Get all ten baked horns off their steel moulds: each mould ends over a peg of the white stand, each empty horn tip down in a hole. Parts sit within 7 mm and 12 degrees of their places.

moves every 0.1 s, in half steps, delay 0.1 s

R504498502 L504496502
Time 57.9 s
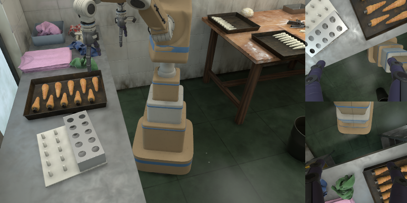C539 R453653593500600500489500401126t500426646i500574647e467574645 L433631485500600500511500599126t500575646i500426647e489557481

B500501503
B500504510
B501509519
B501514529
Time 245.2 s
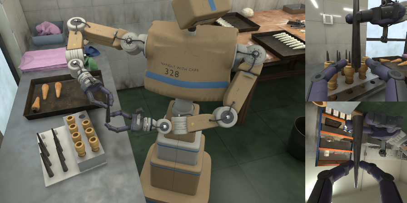C539 R453651431565528429572508569007t500489646i500513646e405614537 L453672431401486501502494600037t500527646i500473647e579673438

R451486510494516508500 L505498503
R414482517489526512500
R392488519487532516500 L507496504
R384502517487536516500 L511498501
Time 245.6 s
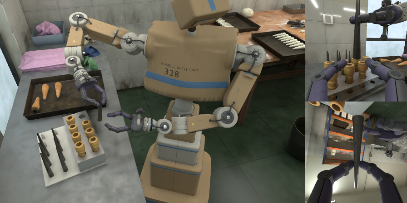C539 R440648433553528420580516558007t500489646i500513646e410606544 L453672431401486501502494600038t500527646i500473647e579673438

R379512514491538513500 L523500499
R381518511494538508500 L538502500
R381526506494538503500 L552504501
R384536501495540497500 L550504500500500500500
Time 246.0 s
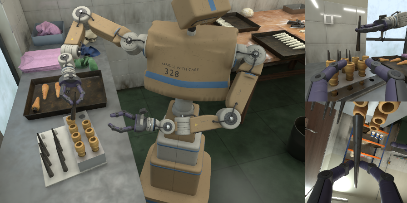C539 R412652435526526407591526533007t500489646i500513646e411605547 L459673431401486501502494600038t500527646i500473647e587676436

R388548492496540486500 L531500501
R396558487495540479500
R406568481494538474500
R423574479493532471500
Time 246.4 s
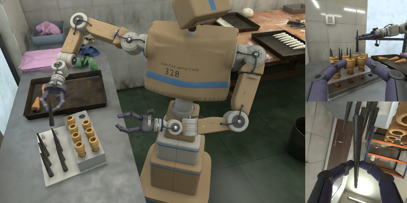C539 R387663433501521402599516505007t500489646i500513646e406616541 L464674431401486501502494600038t500527646i500473647e590677436

R441576482494524477500
R463566489495516484500
R485536494498510492500
R499510497499504497500
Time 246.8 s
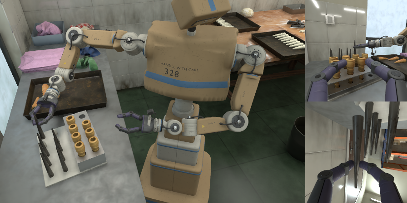C539 R374679430489518402599501489007t500489646i500513646e403626532 L464673431401486501502494600038t500527646i500473647e591677436

hold
R504496500
hold
hold
R502494501
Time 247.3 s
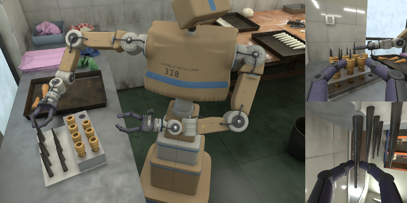C539 R374679430488518402599500488007t500489646i500513646e403627532 L464673431401486501502494600038t500527646i500473647e590677436

hold
hold
R502500501501500498500
R501508503
R501526503499500497500
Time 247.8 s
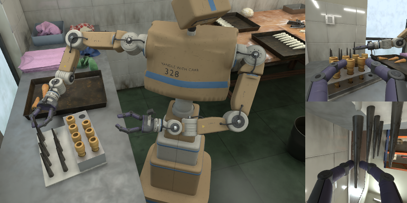C539 R374679429489518402599499488007t500489646i500513646e403627531 L464673431401486501502494600038t500527646i500473647e590677436

R501542503 L502496501498500499500
R504542502 L502496501488498498500
R504528500 L504496502474496497500
R504512500 L505494503470496497500
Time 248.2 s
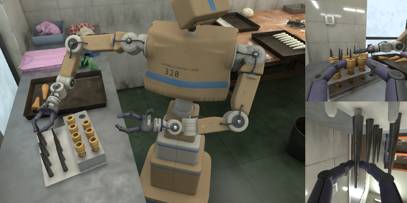C539 R374688430489518402599498488007t500489646i500513646e403633527 L464673431401487501501501600038t500527646i500473647e591676435

Rt500504498i500494498 L507492504470496497500e501484482
Rt500501499i500498499 L507492504468496496500e501482482
R502492505500502500500t500499500i500501500 L505492503468496496500e499484486
R502472522503504495500t500497500i500503500 L505492503470496497500e498486487
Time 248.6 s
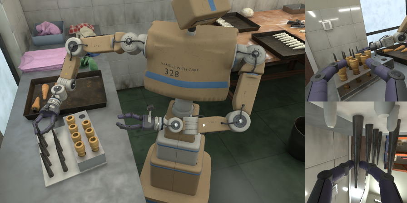C539 R374689430489518402599498488008t500488646i500513646e403633527 L465673431400490500498524597038t500527646i500473647e592673431

R501450541506508485500t500495500i500505500 L505492503470496497500
R497450557509512471500t500491500i500508500 L505492503469498495500
R493460569510516460500t500493500i500504500 L506492501469498495500
R490474570512518456500t500496500i500502500 L505494503470498497500
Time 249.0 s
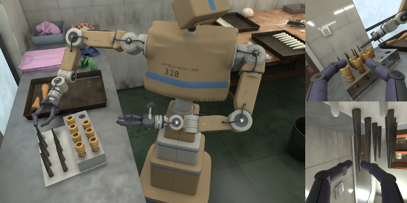C539 R373681439485525404597484480021t500481646i500519646e405620538 L465671431400493500497546589038t500527646i500473647e592670428

R490486570512520456500i500501500 L505492503468496496500
R492492566513522459500 L505490503469498495500
R491494568513524459500t500497500i500503500e524460536 L504492502469498495500
R490496565510526460500i500503500 L504492502470498497500
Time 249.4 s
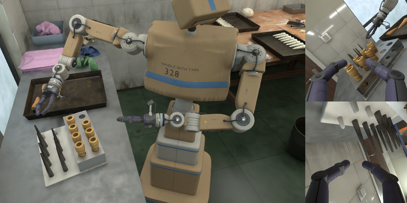C539 R370679454479540410582457462025t500479646i500521647e410608547 L466670431400496499497566575038t500527646i500473647e592667426

R489498567510528460500t500495500i500505500 L504490505470500497500
R490498565511528463500 L504492505471500496500e496476486
R492500566511530463500t500495500i500505500 L504492502468498496500e494474486
R492502566511534463500 L504492502468498496500
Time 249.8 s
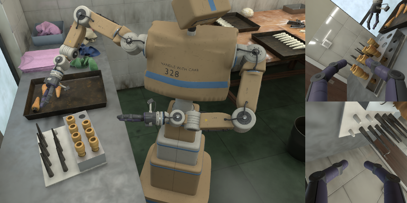C539 R367680469475553419556440443034t500474646i500525647e416600552 L466669432400499499499582558038t500527646i500473647e592662423

R492502566510534464500t500495500i500505500 L504492505469500495500
R491502568509534466500 L504490502469500495500
R491502568509536466500t500496500i500505500 L504492502469500495500
R493502569509538466500t500497500 L503492504468500496500
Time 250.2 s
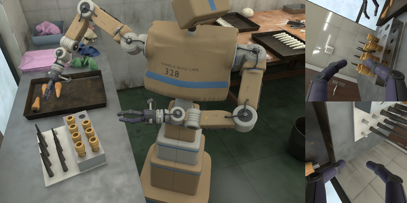C539 R365682484471566431521434428045t500469646i500530647e421594555 L466668432400502498502593537038t500527646i500473647e591658420

R492502570508540468500 L503492504468502496500
R492504570508540468500 L501492503471502496500
R492504570510540469500 L501492503469502495500
R491504572509542471500 L501492503468502496500e489472492
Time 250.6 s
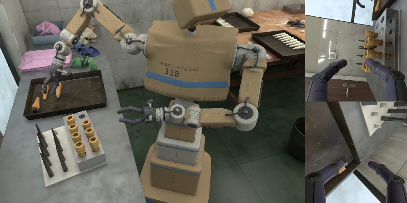C539 R362683499470577444482438424050t500467646i500533647e424590556 L466667432400505498505599513038t500527646i500473647e591654418

R492504575509544471500 L501492503468502496500
R491506577509546471500 L498492504469502495500
R491508579511546472500 L495492504467502494500
R491508584511548472500 L492492502466502495500
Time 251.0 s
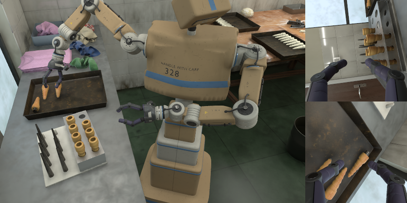C539 R360685516472587460445451433050t500466646i500533647e425588555 L466666433400509498509599489038t500527646i500473647e588648417

R490510586511548472500 L490494502471504496500
R489514587511548474500 L494494503483502498500
R489520589512546477500 L499496502494500499500
R488528582510538481500
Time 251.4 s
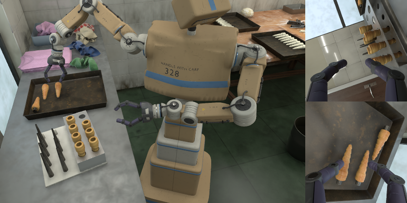C539 R357689535479595476416470455050t500466646i500533647e422591554 L463666433401511498511595471038t500527646i500473647e586645417

R488534569508530486500
R492522541506518494500
hold
R504496502
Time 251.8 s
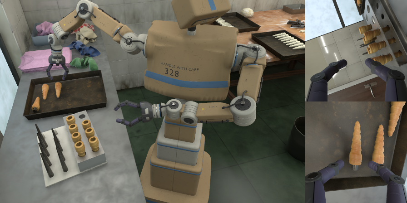C539 R354695547484597484407480471050t500466646i500533647e418596553 L463666433401511498511595471038t500527646i500473647e586645417

hold
R503500499
R500516496500500500500
R500534491500502500500
